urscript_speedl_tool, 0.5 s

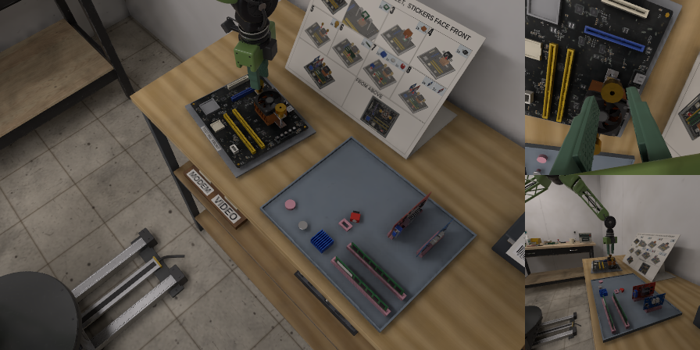R -63 747 736, 0 100 0, 43 0 90, 33. Base. Camera 850, -6 84 53, 100 8 0

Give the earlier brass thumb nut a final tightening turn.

speedl(in_tool([0.006, 0.004, 0.035, 0.00, 0.00, -0.09]), a=5)
rq_move(174)
set_base([0.000, 0.000, 0.000])
